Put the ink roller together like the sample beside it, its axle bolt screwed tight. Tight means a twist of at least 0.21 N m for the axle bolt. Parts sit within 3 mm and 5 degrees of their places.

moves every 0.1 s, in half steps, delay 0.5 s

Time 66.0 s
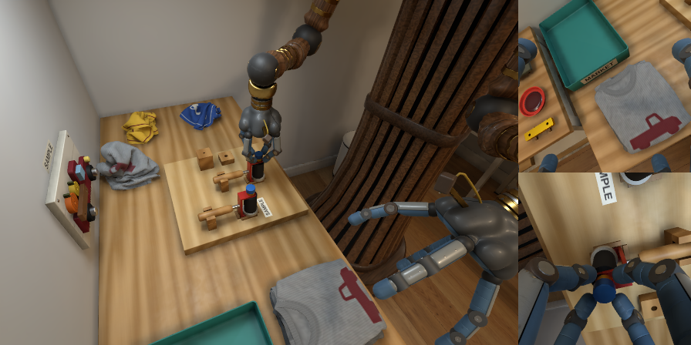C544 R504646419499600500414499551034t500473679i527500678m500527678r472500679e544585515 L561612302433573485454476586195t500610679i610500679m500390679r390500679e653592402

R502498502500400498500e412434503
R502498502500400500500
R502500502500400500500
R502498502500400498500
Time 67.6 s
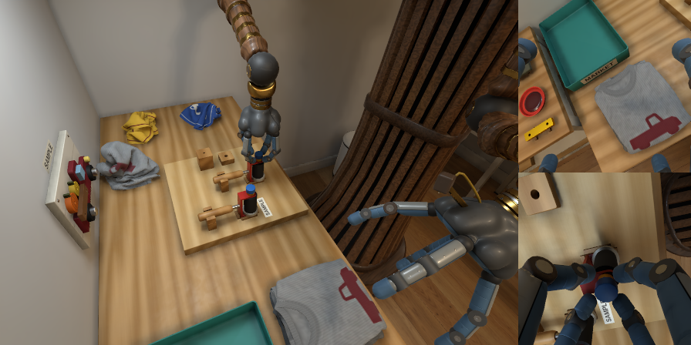C544 R504646419499600500586501449037t500471678i527500678m500527678r472500679e479529509 L561612302433573485454476586195t500610679i610500679m500390679r390500679e654592402

R502498500500400500500
R502498500500400500500
R502498500500400500500
R502498500502400500500
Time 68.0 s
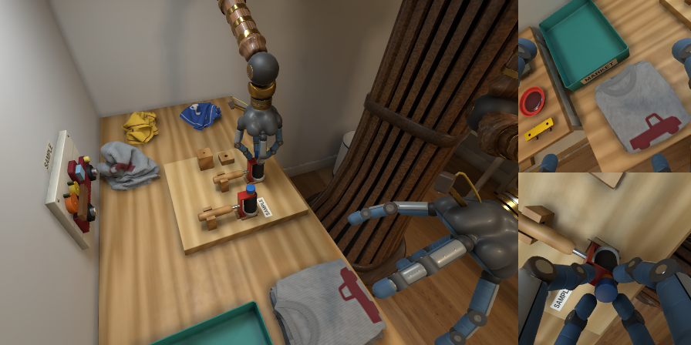C544 R504646419499600500597501526037t500471678i527500678m500527678r472500679e472515497 L561612302433573485454476586195t500610679i610500679m500390679r390500679e654592402

R502498500502408500500
R500498500500444500500
R502498502500482500500
R502498504
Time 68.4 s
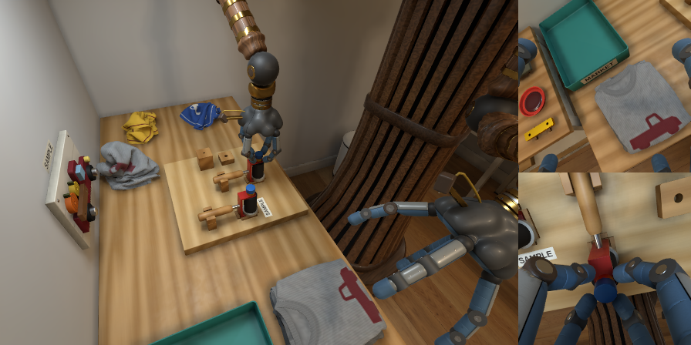C544 R504646419499600499550501587037t500471678i527500678m500527678r472500679e469501483 L561612302433573485454476586195t500610679i610500679m500390679r390500679e654592402

hold
Rt500502500i498500500m500499500r502500500
Rt500508500i492500500m500493500r508500500e497508514
R502500500500504500500t500511500i489500500m500489500r511500500e497518522
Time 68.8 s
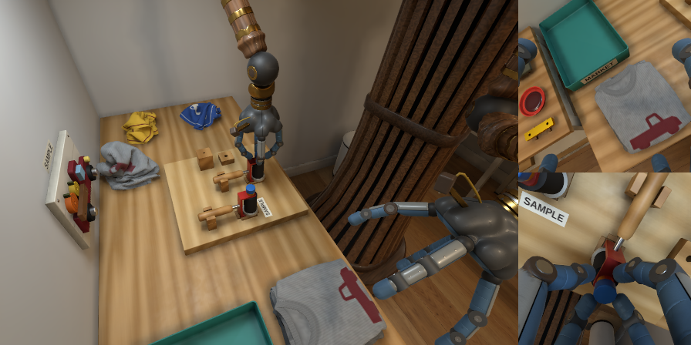C544 R504646418499600499489501599037t500471678i527500678m500527678r472500679e470491470 L561612302433573485454476586195t500610679i610500679m500390679r390500679e654592402

R502500502500512500500t500511500i489500500m500489500r511500500e497516522
R502498502500526500500t500499499i499500498m500499498r502500498
R500500502500558500500t500503496i493500494m499492494r509500493
R502502500500588500500t500508493i485501489m499485489r516500489
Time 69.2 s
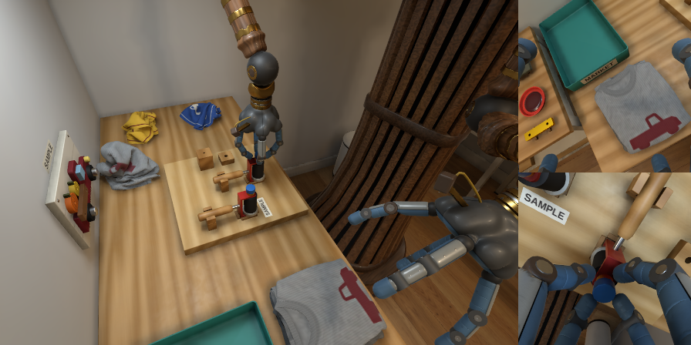C544 R504646419499600500488500599036t500472678i527500679m500527678r472500679e470491469 L561612302433573485454476586195t500610679i610500679m500390679r390500679e654592402

R502500500498600500500t500510493i483501490m498484490r517499489
R502498502498602500500i485502491
R502498502500602500500t500509495m498486492
R504498500500602500500r516500491
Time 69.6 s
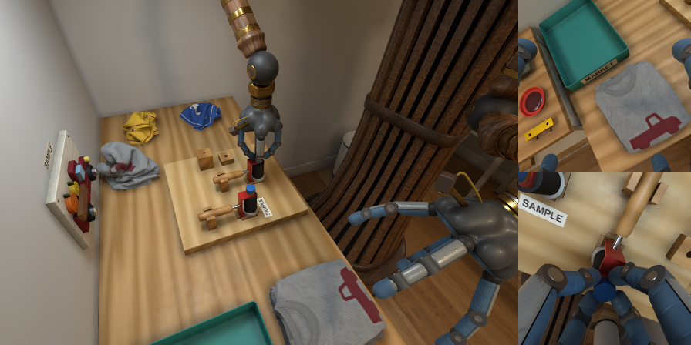C544 R504645419500600500498500600024t500479680i521499680m501522680r478500681e469494475 L562612302433573485454476586195t500610679i610500679m500390679r390500679e654592402

R502498500500602502500 L502500500
R502498500500602502500
R502498500500602500500e528562547
R504498500498602500500
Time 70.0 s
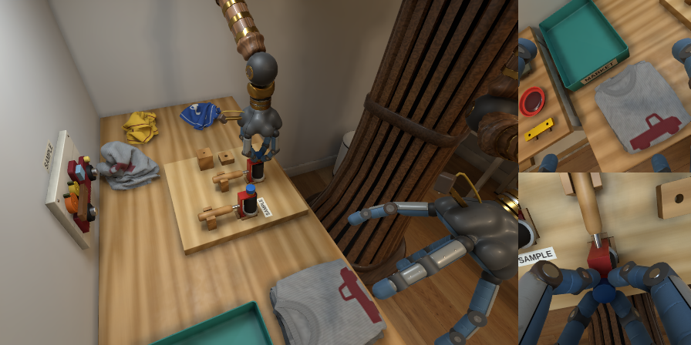C544 R504646419500600500566500575022t500479677i520499677m501521677r479500677e470507490 L561612302433573485454476586195t500610679i610500679m500390679r390500679e654592402

R502498500500600502500
R502498500500600500500
R502498500500602500500
R502498500500602502500
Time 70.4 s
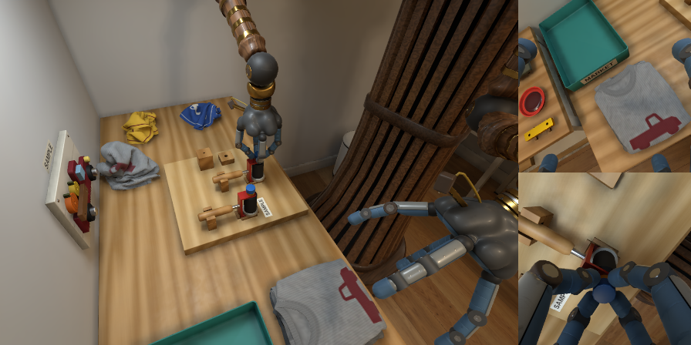C544 R504646419500600500600500506022t500479677i520499677m500521677r479500677e475522503 L561612302433573485454476586195t500610679i610500679m500390679r390500679e654592402

R504498500500602502500
R504500500500602500500
R502500500500602500500
R502498500500602502500e568562510
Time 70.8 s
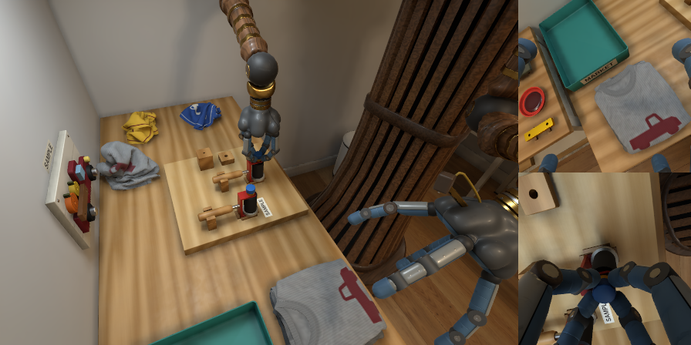C544 R504646419500600500574499433022t500479677i520499677m500521677r479500677e483536513 L561612302433573485454476586195t500610679i610500679m500390679r390500679e654592402

R502498500500600502500
R502498500500600500500
R502498500500602500500
R504498500500602502500r516499491
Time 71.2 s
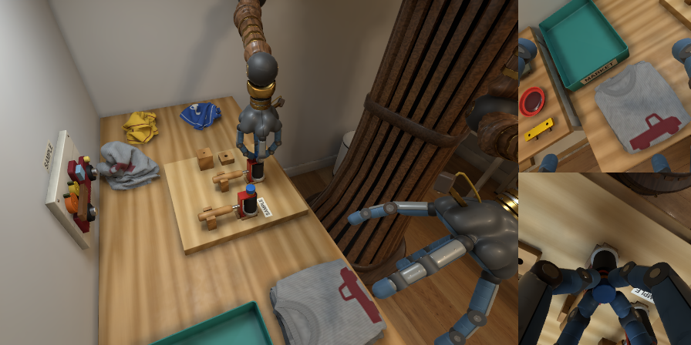C544 R504646419500600500504500400022t500479677i520499677m500521677r479500677e497553521 L561612302433573485454476586195t500610679i610500679m500390679r390500679e654592402

R504498500502602502500
R502498500502602500500
R502498500500600502500
R502498500500600502500
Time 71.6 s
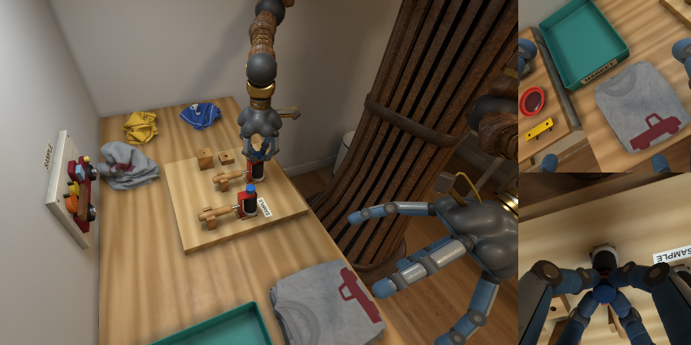C544 R504646419501600499432500427022t500479677i520499677m500521677r479500677e514567523 L561612302433573485454476586195t500610679i610500679m500390679r390500679e654592402

R504498502500602502500
R504498502502602500500
R502498500502600500500
R502498500502600502500
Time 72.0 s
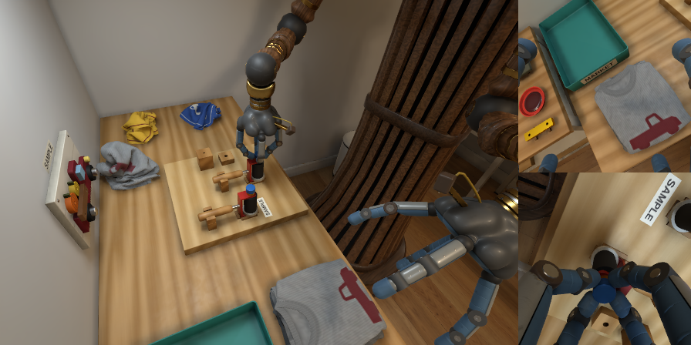C544 R504646419501600500400501498022t500479677i520499677m500521677r478499677e535580518 L561612302433573485454476586195t500610679i610500679m500390679r390500679e654592402

R502498500500602502500
R502498502500602500500
R502498502500600500500
R502496500500592500500
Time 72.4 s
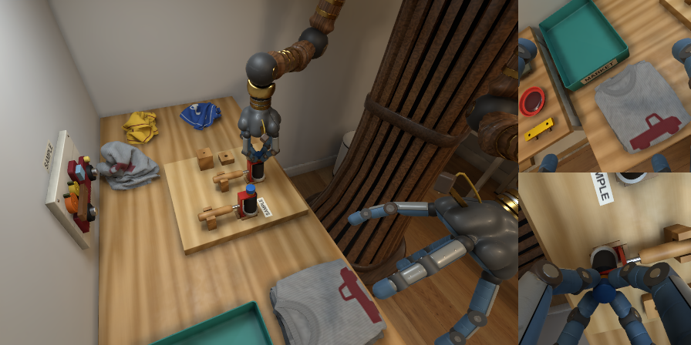C544 R504646419501600499429501570022t500479677i520499677m500521677r479499677e554588510 L561612302433573485454476586195t500610679i610500679m500390679r390500679e654592402

R502496502500558500500
R502498502500520500500
Rt500508496i489501494m499489495r514499493
Rt500506497i492501496m499493496r510499495
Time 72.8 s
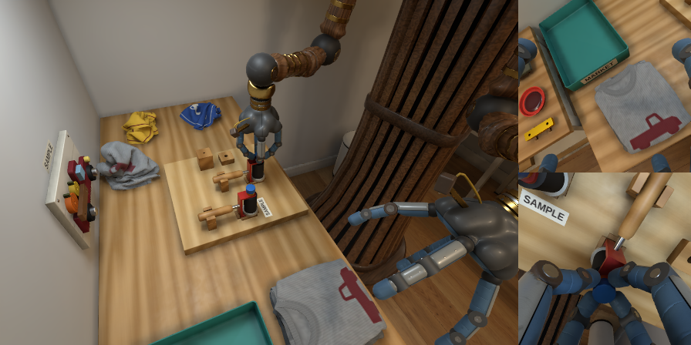C544 R504646419500600499500501600022t500479677i520499677m500521677r479499677e563591504 L561612302433573485454476586195t500610679i610500679m500390679r390500679e653592402

Rt500504498i493501497m499494497r508499496
Rt500502499i497500499m500497499r503500498
R502496502500496500500t500499500i500500499m500499500r500500499
R502496502500482500500i501500500m500501500r499500500
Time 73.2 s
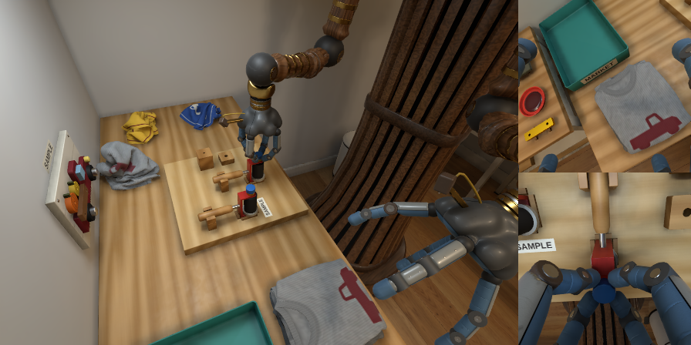C544 R504646419500600499544501590022t500479677i520499677m500521677r478499677e565591502 L561612302433573485454476586195t500610679i610500679m500390679r390500679e653592402

R502496500500464502500t500498499i502500499m500501499r499500499
R502498502500436502500i502500500m500502500r498500500
R502500502500412500500t500498500m500502500
R500500502500402500500t500499500m500501500e469496517
R500498502500400500500t500499501i502500500m500501500r499500500
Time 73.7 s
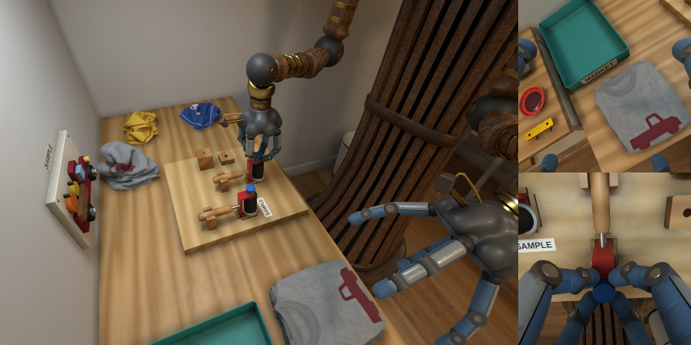C544 R504646419500600499543500591024t500478677i521499678m500522678r477499678e565591502 L561612302433573485454476586195t500610679i610500679m500390679r390500679e654592402

R502498502500398500500t500498501i503500501m500502501r498501501
R502500502500398500500t500497502i504500501m500503501r497501501
R500500502500400500500
R500498502498400500500t500498501m500502501
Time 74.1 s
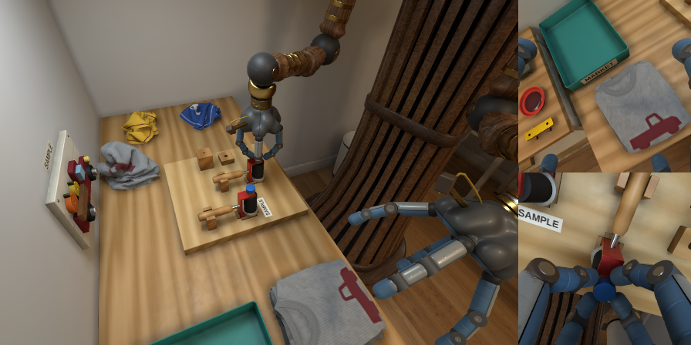C544 R504646419500600500497500600028t500476677i523500677m500524677r475499678e561590505 L561612302433573485454476586195t500610679i610500679m500390679r390500679e654592402

R502498502498400498500
R502498504500400498500t500499500m500501500
R502500502500400500500i501500501m500501500
R502500502500400500500
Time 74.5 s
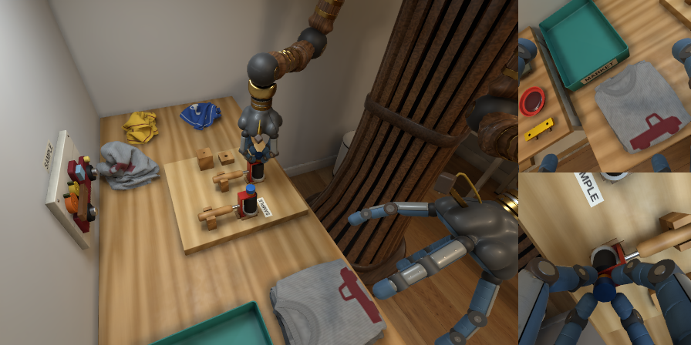C544 R504646419499600500426499568032t500474678i526500678m500526678r474500678e549587512 L561612302433573485454476586195t500610679i610500679m500390679r390500679e653592402

R502498502500400498500
R502498502500400498500
R500498502500400498500e416430497
R502498502500400498500
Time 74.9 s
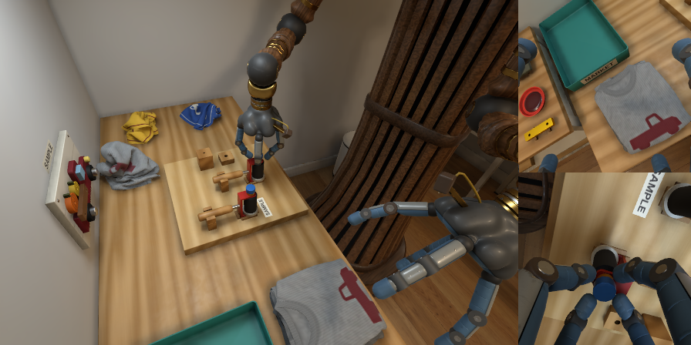C544 R504646419499600500400499496036t500472679i527500678m500527679r472500679e529578520 L561612302433573485454476586195t500610679i610500679m500390679r390500679e653592402

R502498502500400498500
R502500502500400500500
R502498500500400500500
R502498500500400498500
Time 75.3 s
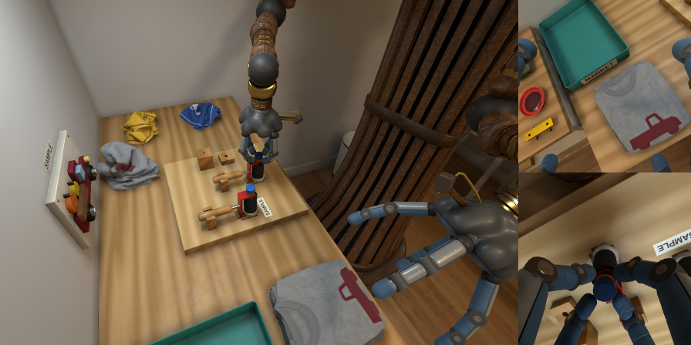C544 R504646419499600500432499426037t500472679i528500679m500528679r472500679e510565522 L561612302433573485454476586195t500610679i610500679m500390679r390500679e653592402

R500498502500400498500e443426464
R500498502500400500500
R502498500500400500500
R504498500500400500500
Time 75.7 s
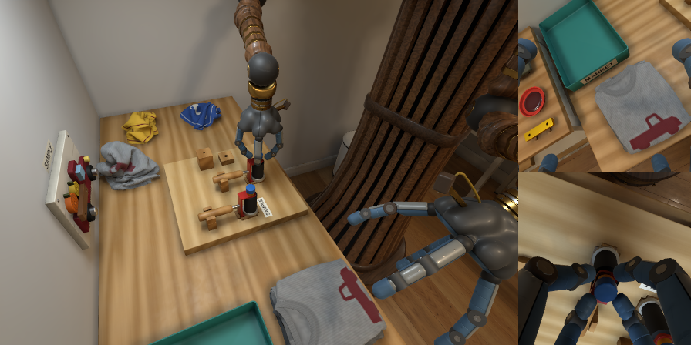C544 R504646419499600500504500400037t500472679i528500679m500528679r472500679e494549519 L561612302433573485454476586195t500610679i610500679m500390679r390500679e654592402

R502498502500400500500
R502498502500400500500
R502496500502400500500
R502496500502400500500
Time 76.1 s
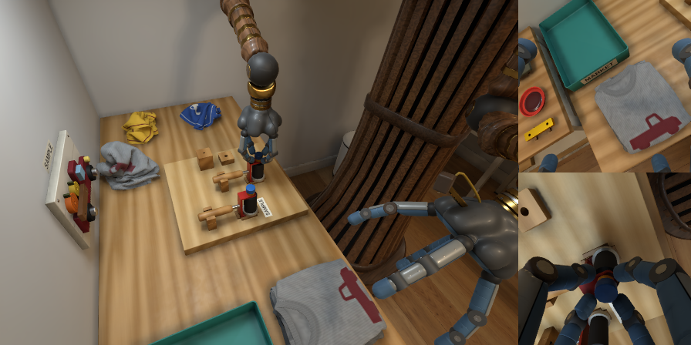C544 R504646419499600500574500432037t500472679i528500679m500528679r472500679e481533511 L561612302433573485454476586195t500610679i610500679m500390679r390500679e654592402

R502498500500400500500e480432433
R502498500500400500500
R502498500500400500500
R502498502500400500500
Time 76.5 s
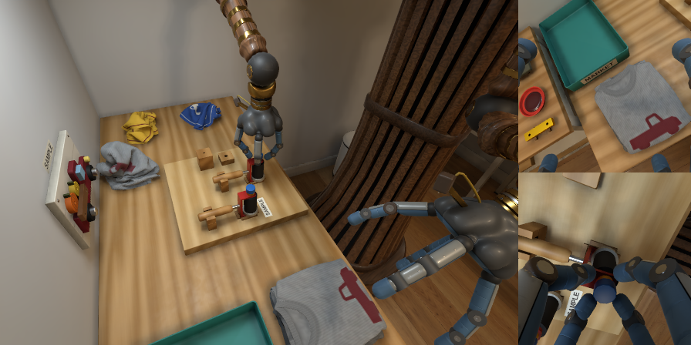C544 R504646419499600499600501504037t500472679i528500679m500528679r472500679e473518501 L561612302433573485454476586195t500610679i610500679m500390679r390500679e654592402

R502498502502402500500
R502498500502408500500e506456432
R502498500500438500500e505478462
R500498502500476500500
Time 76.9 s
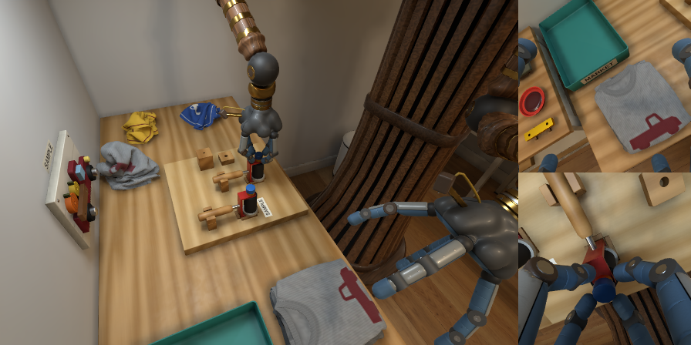C544 R504646419499600499568501574037t500472679i528500679m500528679r472500679e469504486 L561612302433573485454476586195t500610679i610500679m500390679r390500679e654592402

hold
R502498502
Rt500501500i498500500m500499500r501500500
Rt500506500i493500500m500494500r506500500e500508506
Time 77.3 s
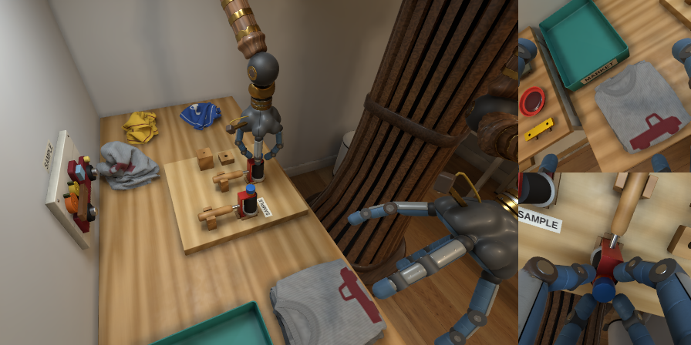C544 R504646419499600500499500600037t500472679i528500679m500528679r472500679e469493471 L561612302433573485454476586195t500610679i610500679m500390679r390500679e654592402

R502498500500502500500t500512500i487500499m500488500r512500500e497512518
R502500502500510500500t500512500i488500499m500488500r512500500e497526532
R502500502500518500500t500502499i496500498m500496498r504500498e496538550
R500500502500540500500t500504496i491500494m500492494r508499494e499558570
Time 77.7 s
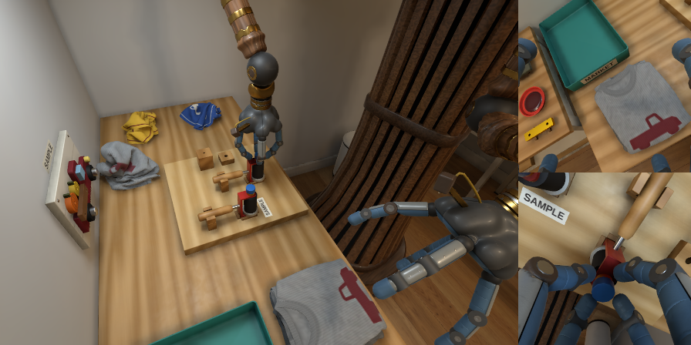C544 R504646419499600500488500599037t500472679i528500679m500528679r472500679e470491470 L561612302433573485454476586195t500610679i610500679m500390679r390500679e654592402

R502502502500564500500t500509492i485501489m499485489r515499489
R502500502498578500500t500511493i483501490m499484490r517499490
R502498500498588500500t500510494i484501491r516499491
R502498500500598500500i485501492m499486492
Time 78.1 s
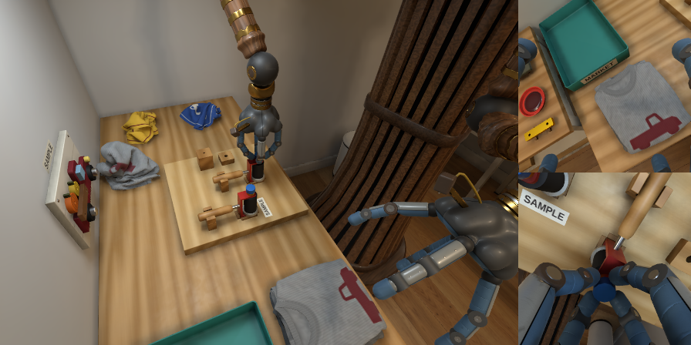C544 R504646419500600500491500600023t500479680i521500680m500522680r478501680e469494474 L561612302433573485454476586195t500610679i610500679m500390679r390500679e654592402

R502498500500602500500
R504498500500600500500
R504498500500600502500
R502498500500602502500
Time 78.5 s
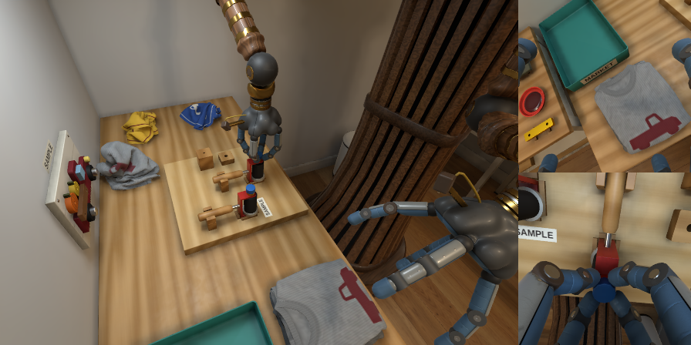C544 R504646419500600500535500594022t500479678i520499678m500521678r479500678e470506489 L561612302433573485454476586195t500610679i610500679m500390679r390500679e654592402

R502498500500602500500
R502498500500600500500
R502498500500600500500
R502500500500602500500
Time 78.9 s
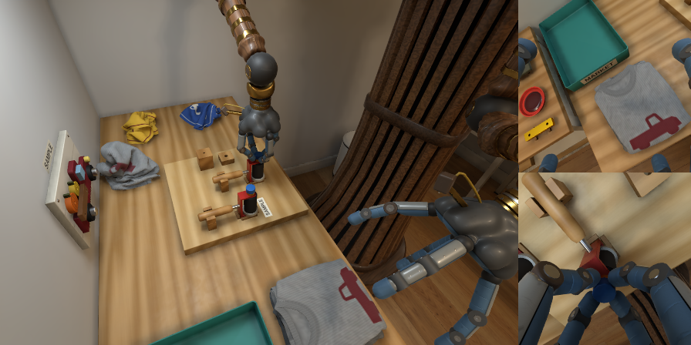C544 R504646419500600500590500543022t500479678i520499678m500521678r479500678e474520502 L561612302433573485454476586195t500610679i610500679m500390679r390500679e654592402

R504500500500602502500
R502498500500600502500
R502498500500600500500
R502498500500602500500
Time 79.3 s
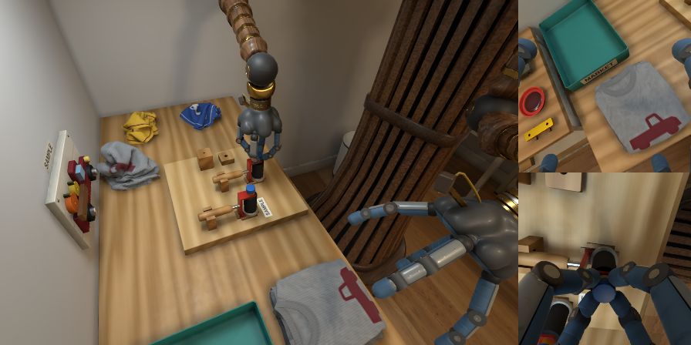C544 R504646419500600500594500466022t500479678i520499678m500521678r479500678e483535513 L561612302433573485454476586195t500610679i610500679m500390679r390500679e654592402

R502498500500602502500
R502498500500598502500r516498491e568558500
R502500500500590500500e554544496
R502500500500584500500
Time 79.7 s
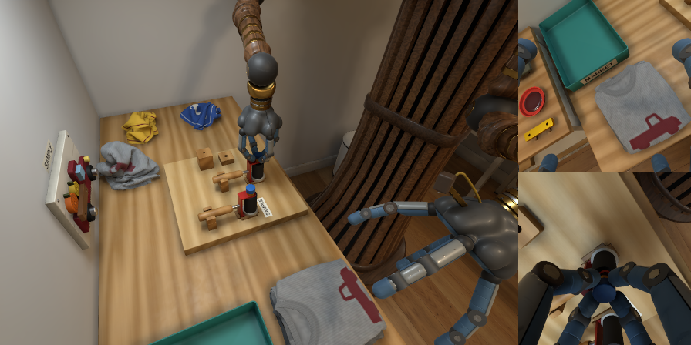C544 R504646419500600500542500409022t500479678i520499678m500521678r479500678e496551520 L561612302433573485454476586195t500610679i610500679m500390679r390500679e654592402

R502498500500586502500
R502498500500594502500
R502498500500600500500
R502498500502602500500
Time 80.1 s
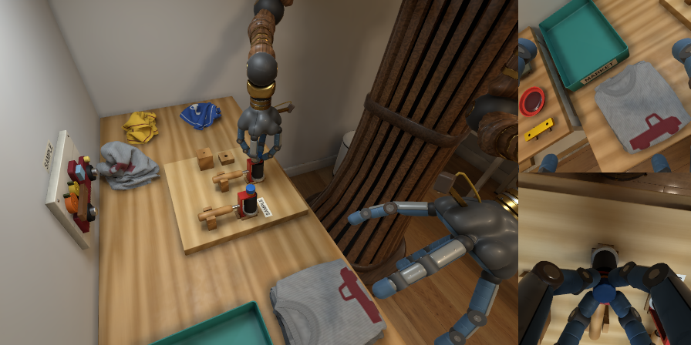C544 R504646419500600499466499406022t500479678i520499678m500521678r479500678e512566523 L561612302433573485454476586195t500610679i610500679m500390679r390500679e654592402

R504498502502600500500
R504498500500600502500
R502498500500600502500
R502498502502600500500
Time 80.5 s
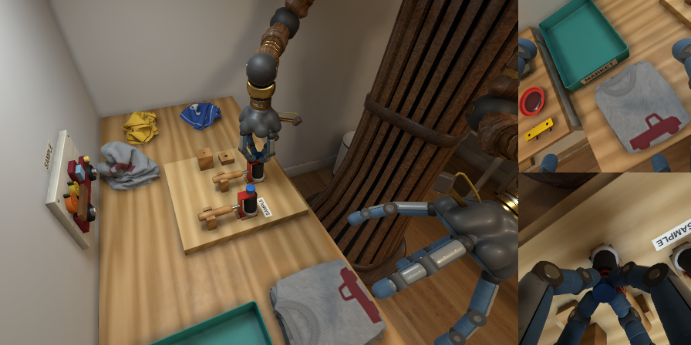C544 R504646419500600499413500450022t500479678i520499678m500521678r479500678e528577521 L561612302433573485454476586195t500610679i610500679m500390679r390500679e653592402

R502498502502602500500m498487493r516498491
R502498500502602502500
R502498500500596502500e523506483
R502498502500586500500
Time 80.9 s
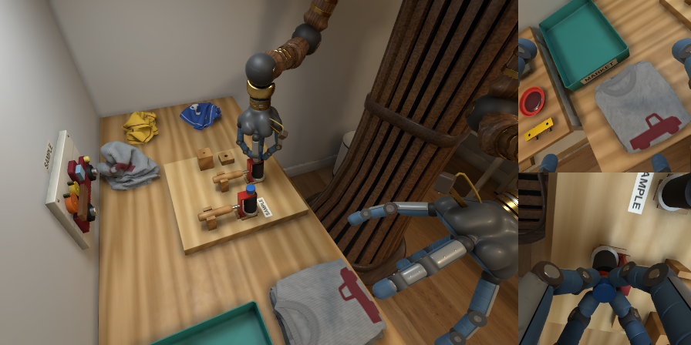C544 R504647419500600499404501526022t500479678i520499678m500521678r479500678e548586513 L561612302433573485454476586195t500610679i610500679m500390679r390500679e653592402

R502498502500580500500e506502490
R502498502500576500500t500509495i487505493m494488494r514494492e492498502
R502498502500570500500t500510495i485507492m493487493r515492491e484496509
R502498502500560500500
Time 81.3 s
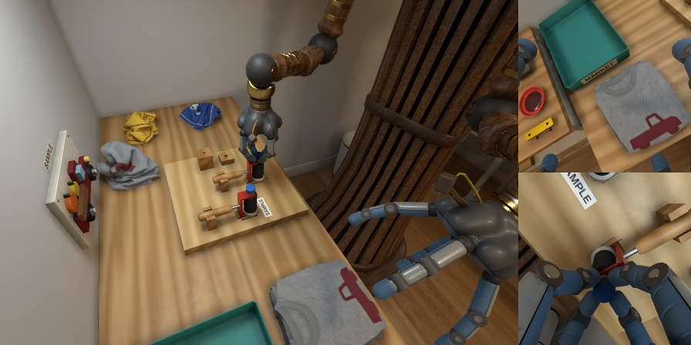C544 R504647419500600500451500587022t500479678i520499678m500521678r479500678e561590505 L561612302433573485454476586195t500610679i610500679m500390679r390500679e653592402

R500498502500542500500i486508492m492487493r515491491
R502498502500520500500i486509492r516490491
Ri487511493m491487493r516488491
hold
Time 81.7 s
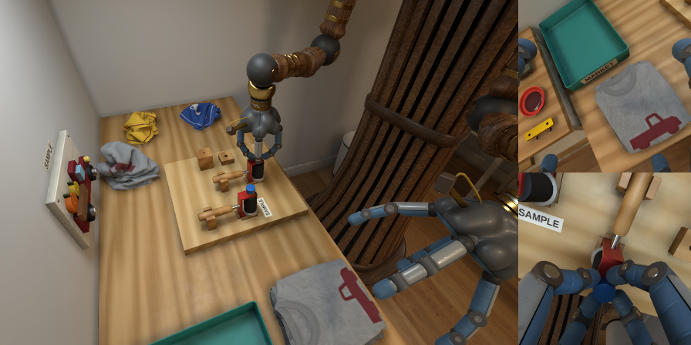C544 R504647419500600500512500599022t500479678i520496678m503521677r479503678e562590505 L561612302433573485454476586195t500610679i610500679m500390679r390500679e653592402

hold
Rt500506497i493504497m496493497r509496496
R502496502500500500500t500501500i499500500m500499500r501499500
R502494502500498500500t500499500i501500500m500501500r499500500
